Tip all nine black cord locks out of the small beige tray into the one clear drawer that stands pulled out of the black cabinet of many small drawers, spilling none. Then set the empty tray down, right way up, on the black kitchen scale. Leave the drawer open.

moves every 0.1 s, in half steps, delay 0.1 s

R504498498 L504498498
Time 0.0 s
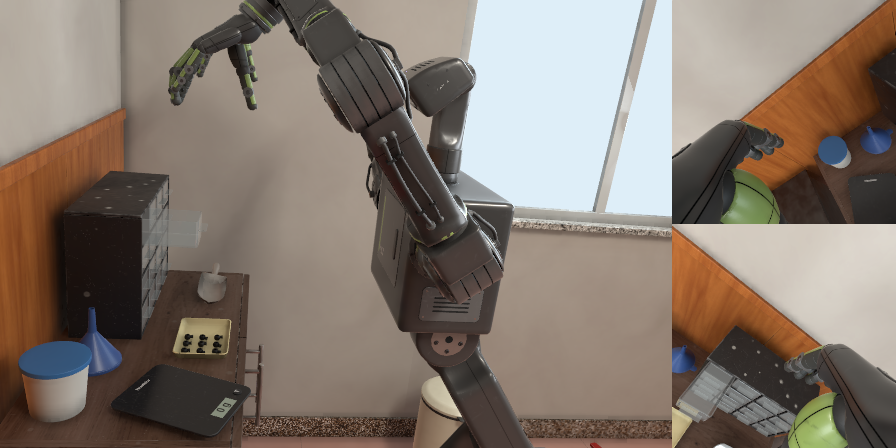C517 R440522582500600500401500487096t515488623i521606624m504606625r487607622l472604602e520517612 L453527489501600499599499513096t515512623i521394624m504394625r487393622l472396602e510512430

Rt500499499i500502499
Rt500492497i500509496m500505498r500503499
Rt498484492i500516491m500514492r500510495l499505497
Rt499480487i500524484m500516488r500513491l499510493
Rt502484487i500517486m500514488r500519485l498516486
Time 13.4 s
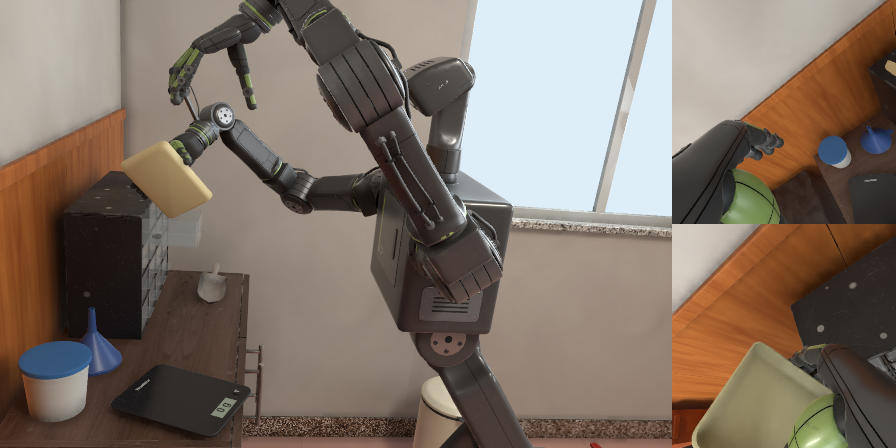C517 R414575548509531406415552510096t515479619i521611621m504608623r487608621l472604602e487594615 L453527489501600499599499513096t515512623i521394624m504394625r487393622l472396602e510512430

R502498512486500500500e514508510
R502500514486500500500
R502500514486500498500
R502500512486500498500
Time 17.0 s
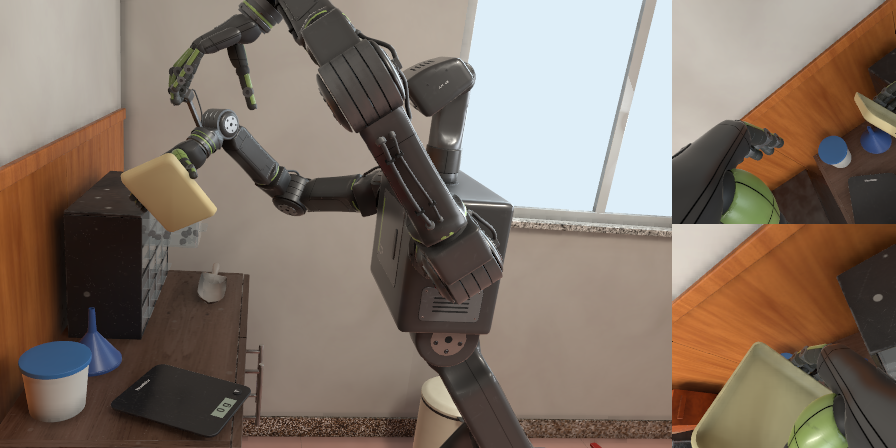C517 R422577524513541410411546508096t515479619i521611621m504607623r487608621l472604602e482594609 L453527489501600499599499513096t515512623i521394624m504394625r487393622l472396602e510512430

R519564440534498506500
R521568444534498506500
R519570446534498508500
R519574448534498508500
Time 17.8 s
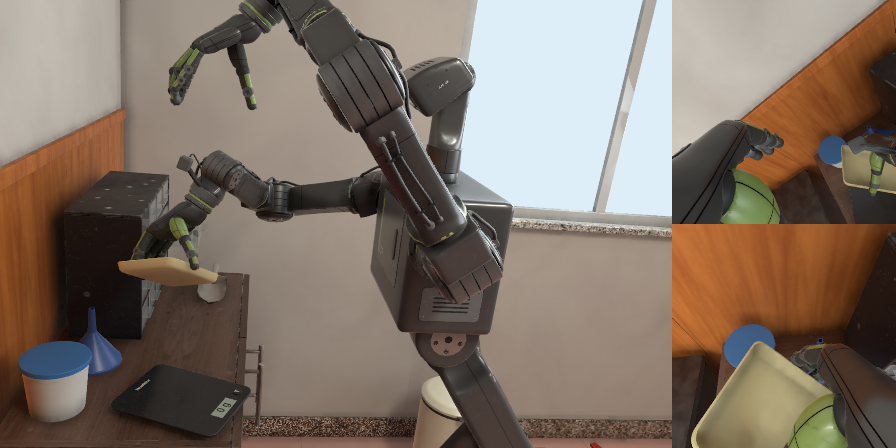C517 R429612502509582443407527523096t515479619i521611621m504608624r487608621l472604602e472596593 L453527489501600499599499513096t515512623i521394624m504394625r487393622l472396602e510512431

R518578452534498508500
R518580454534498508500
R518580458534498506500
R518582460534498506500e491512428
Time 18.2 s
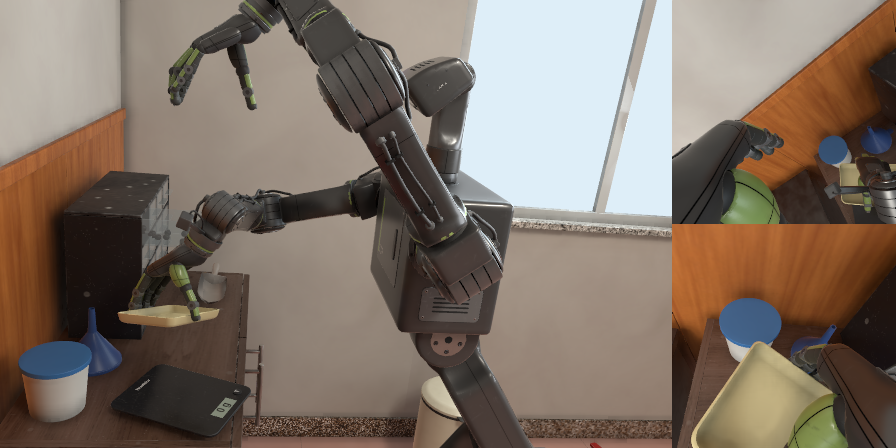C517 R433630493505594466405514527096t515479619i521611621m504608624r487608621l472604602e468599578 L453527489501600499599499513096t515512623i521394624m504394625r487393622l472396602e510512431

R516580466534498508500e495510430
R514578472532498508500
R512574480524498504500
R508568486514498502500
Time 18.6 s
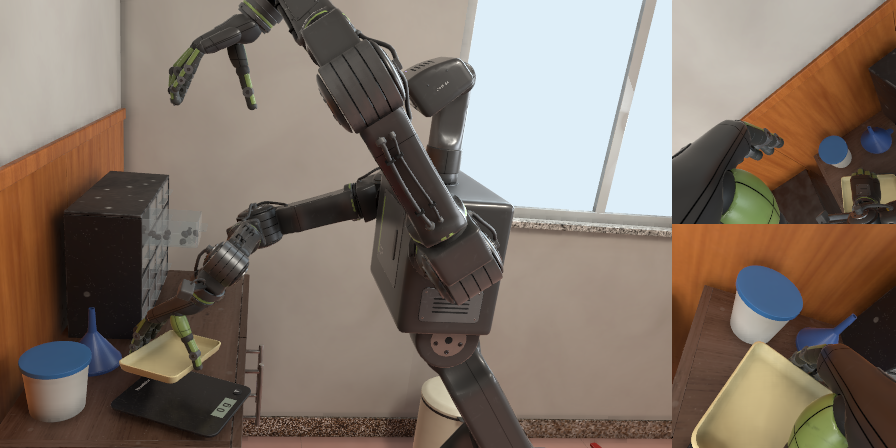C517 R435649487500600491404502528096t515479619i521611621m504608624r487608621l472604602e467602563 L453527489501600499599499513096t515512623i521394624m504394625r487393622l472396602e510512431

R506558492506500502500
R504548496
R502528500500500500500
hold
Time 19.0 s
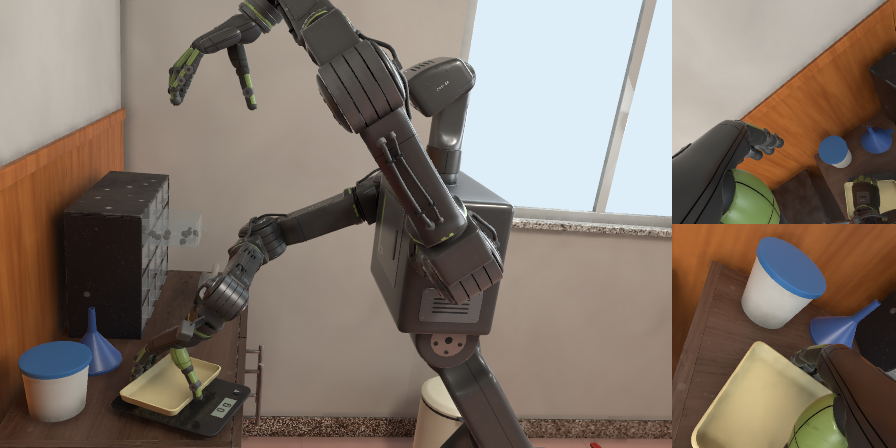C517 R436661485499600495404500528096t515479619i521611621m504608624r487608621l472604602e470608557 L453527489501600499599499513096t515512623i521394624m504394625r487393622l472396602e510512431

hold
Ri501488504r501488503
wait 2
R502496502
R500496504
hold
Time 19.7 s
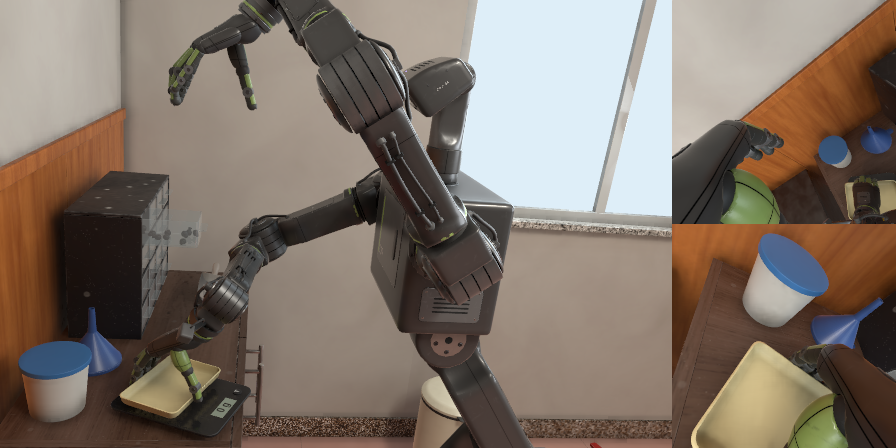C517 R436662485499600495404500528096t515479619i521611621m504608624r488608621l472604602e470609557 L453527489501600499599499513096t515512623i521394624m504394625r487393622l472396602e510512431

hold
hold
R502500502
R504502502e498496502
R504504504
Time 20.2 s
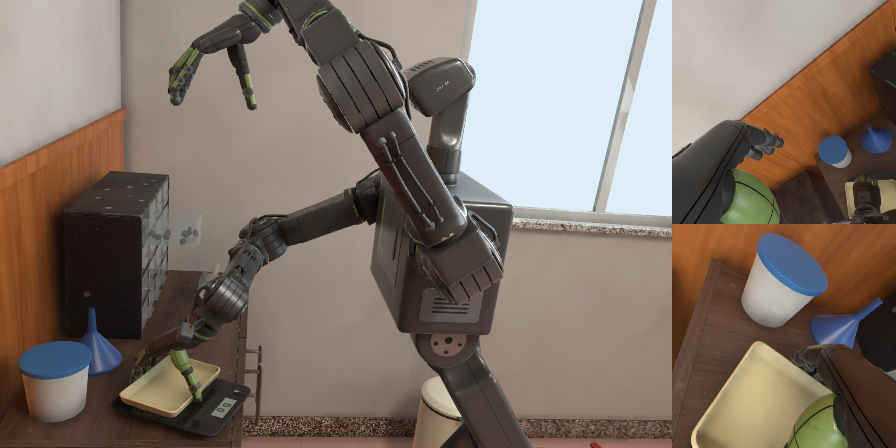C517 R436662486499600495404500528096t515479619i521611621m504608624r488608621l472604602e470609558 L453527489501600499599499513096t515512623i521394624m504394625r487393622l472396602e510512431

R502504506
R504506506
R504506504
R504506502
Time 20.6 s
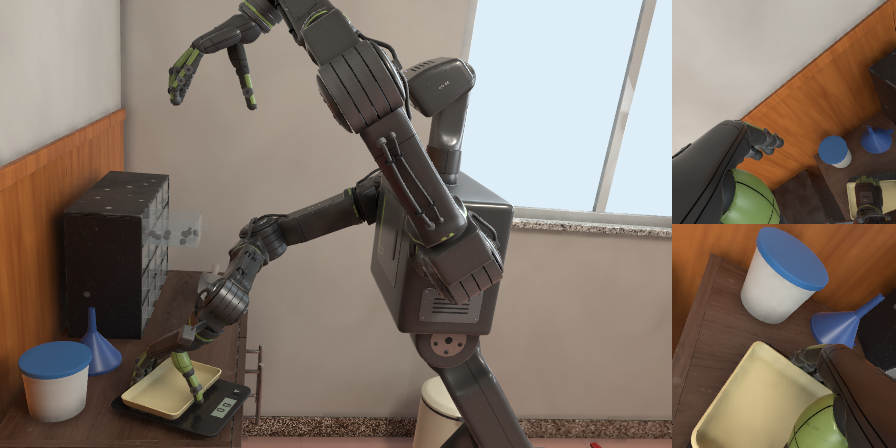C517 R436664487499600495404500528096t515479619i521611621m504608624r488608621l472604602e470609559 L453527489501600499599499513096t515512623i521394624m504394625r487393622l472396602e510512431

R502506502
R502506502
R502508500
R502498500
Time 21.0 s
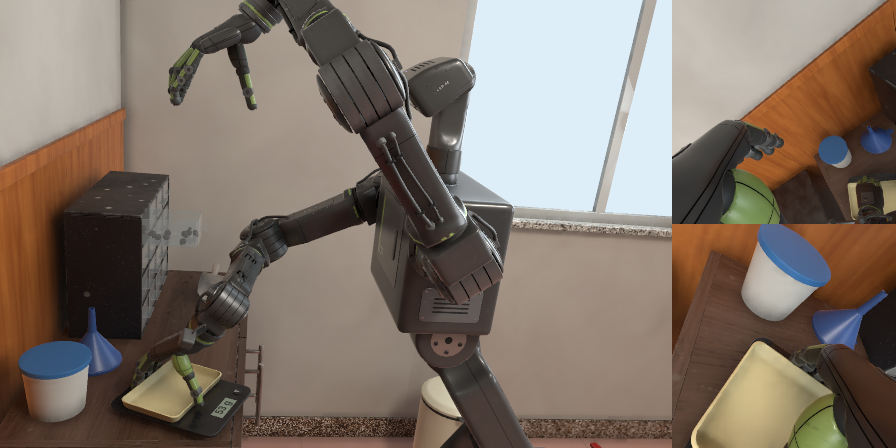C517 R436665487499600495404500528096t515479619i521611621m504608624r488608621l472604602e470610559 L453527489501600499599499513096t515512623i521394624m504394625r487393622l472396602e510512431

hold
hold
hold
hold
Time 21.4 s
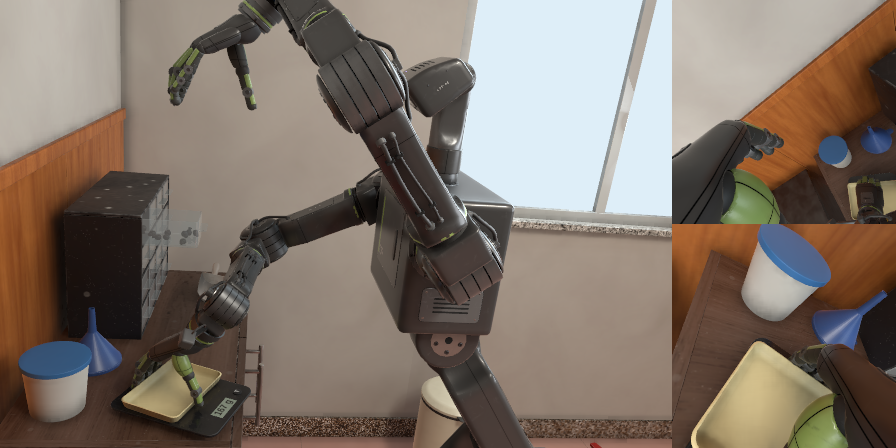C517 R436665487499600495404500528096t515479619i521611621m504608624r488608621l472604602e470610559 L453528489501600499599499513096t515512623i521394624m504394625r487393622l472396602e510512431

hold
Rt496516504i500489504r501490503
Rt497507503i500495502m500497501r500495502
Rt500499500i500500499m500501500r500500499
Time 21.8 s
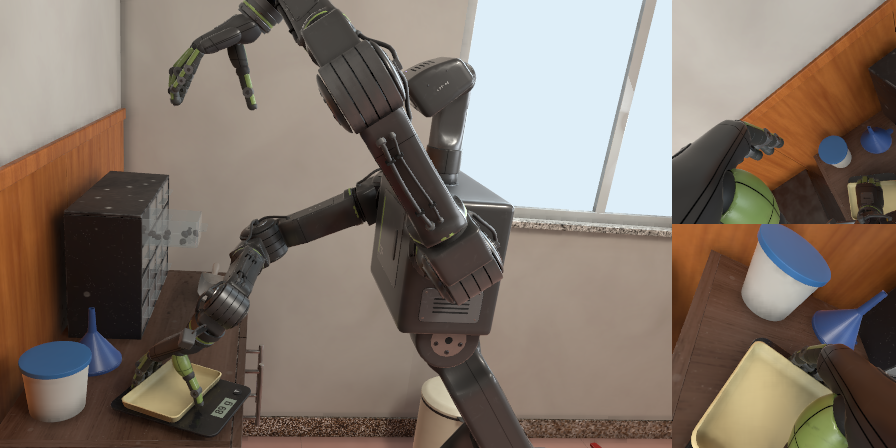C517 R436665487499600495404500528096t515479619i521612621m504608624r488609621l472604602e470610559 L453527489501600499599499513096t515512623i521394624m504394625r487393622l472396602e510512431

Rt500498498i500503498m500503498r500502498l500503498
Rt501497497i500505497m500505497r500505497l500505497
Rt504496495i500507495m500509494r500510494l500509494
Rt499498498i500504498m500507496l500507495
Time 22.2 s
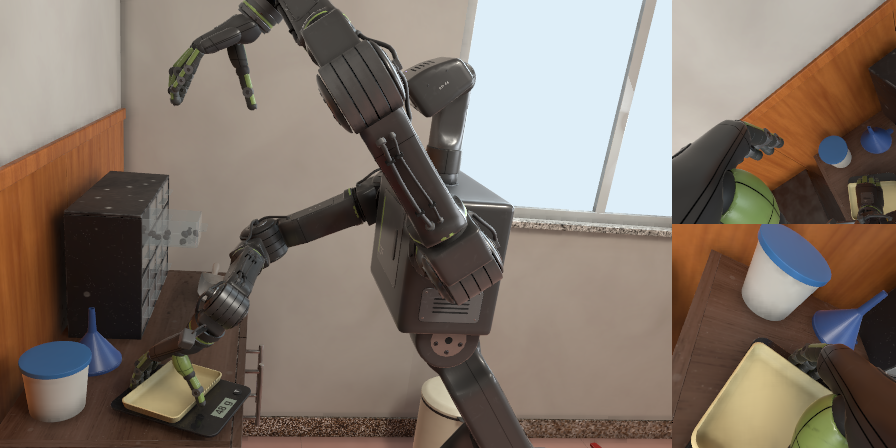C517 R436665487499600495404500528096t515475616i521615619m504612622r488612618l472609599e470610559 L453527489501600499599499513096t515512623i521394624m504394625r487393622l472396602e510512431

Rt499500499r500505497l500505496
Rt498501500i500499500
R502482500i500499500m500501500
R504462500t500501501
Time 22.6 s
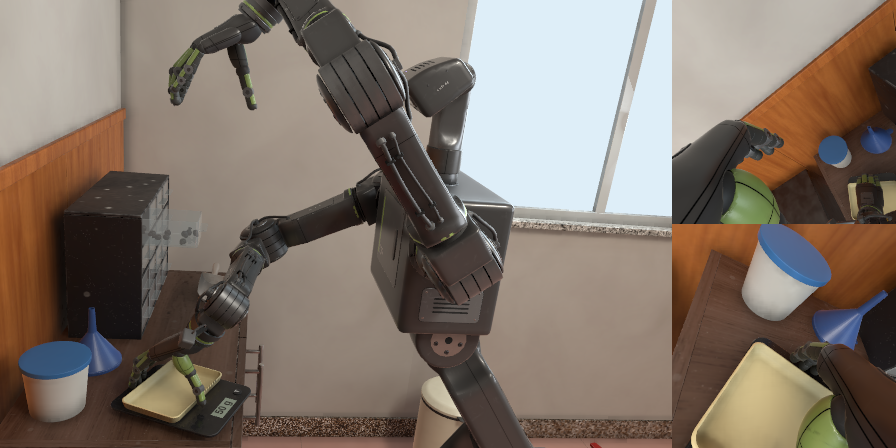C517 R436665487499600495404500528096t515475615i521618617m504618618r488619614l472615594e470610559 L453527489501600499599499513096t515512623i521394624m504394625r487393622l472396602e510512431

R508442500
R512430498
R522422494500498500500e486468496
R534420490e486466490
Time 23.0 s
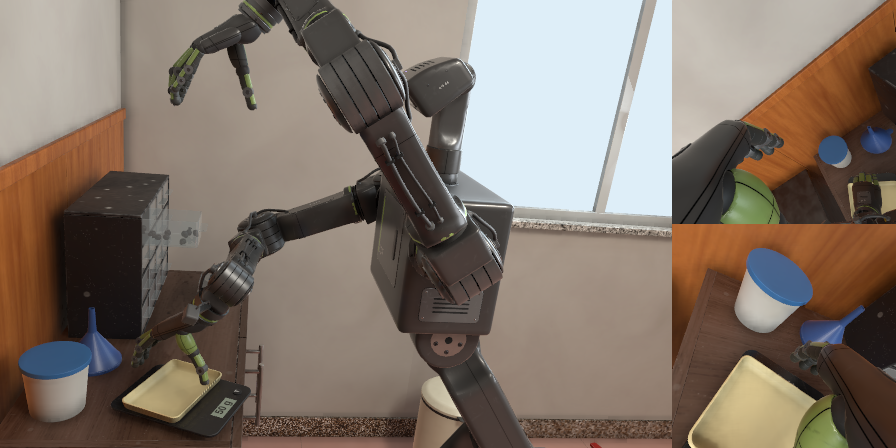C517 R438652486499600495404500528096t515475616i521618617m504618618r488619614l472615594e469606559 L453527489501600499599499513096t515512623i521394624m504394625r487393622l472396602e510512431

R544430488e486462484
R550444486e484450482
R536464490e488460486
R516486496e496484494
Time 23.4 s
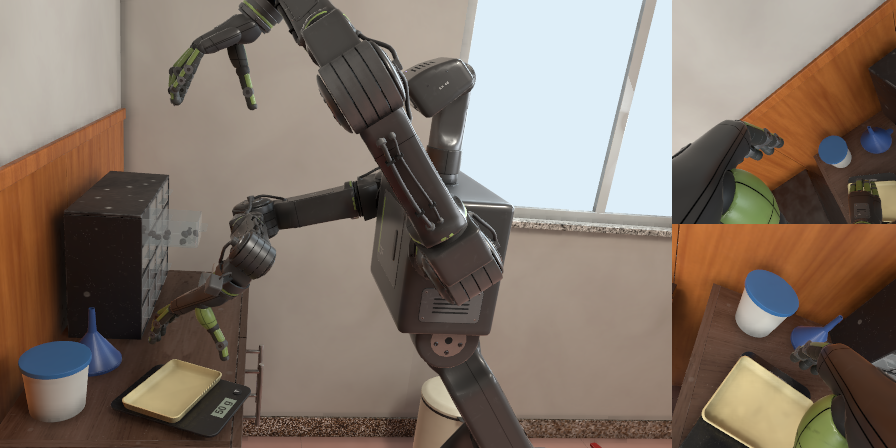C517 R447638484498600495404500527096t515475616i521618617m504618618r488619614l472615594e465597556 L453527489501600499599499513096t515512623i521394624m504394625r487393622l472396602e510512431

hold
hold
hold
hold
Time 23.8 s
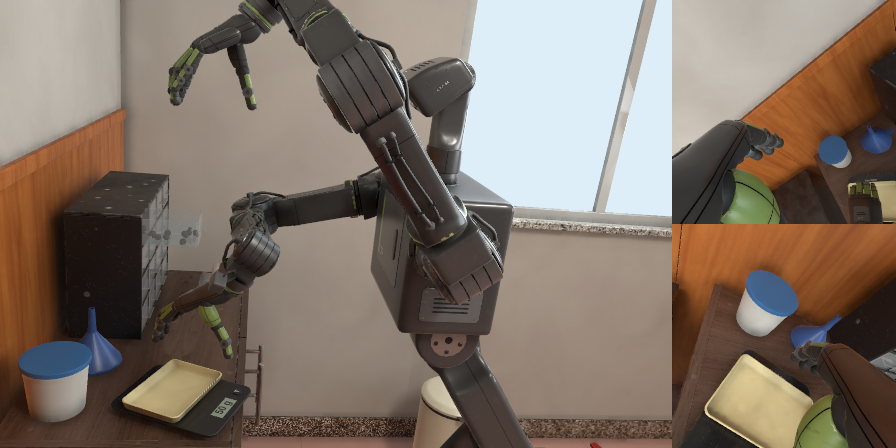C517 R448638484499600495404500527096t515475616i521618617m504618618r488619614l472615594e465595555 L453528489501600499599499513096t515512623i521394624m504394625r487393622l472396602e510512431

hold
hold
hold
hold
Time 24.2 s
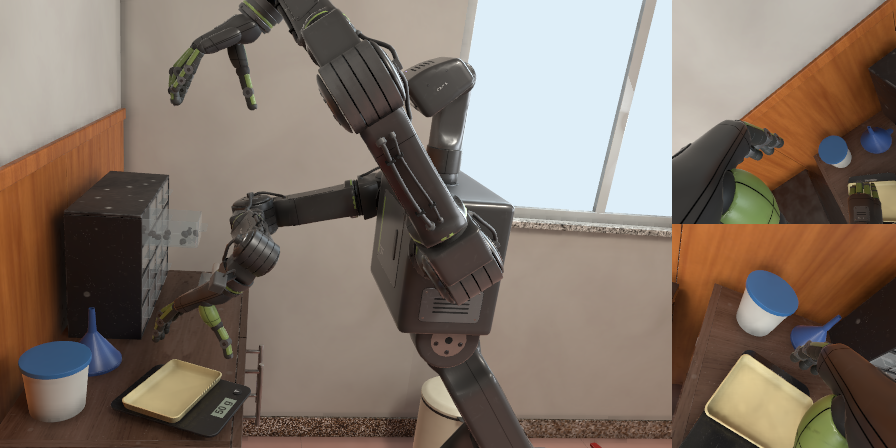C517 R448638483499600495404500527096t515475616i521618617m504618618r488619614l472615594e465595555 L453527489501600499599499513096t515512623i521394624m504394625r487393622l472396602e510512431

hold
hold
hold
hold
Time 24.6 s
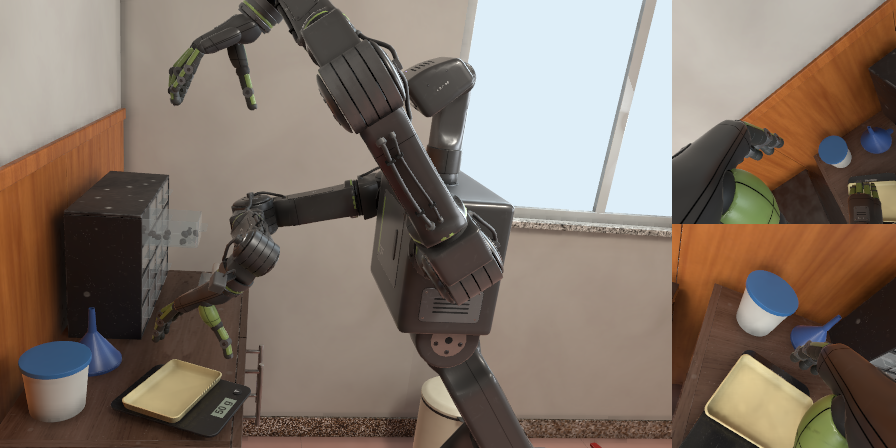C517 R448638484499600495404500527096t515475616i521618617m504618618r488619614l472615594e465595555 L453527489501600499599499513096t515512623i521394624m504394625r487393622l472396602e510512431

done
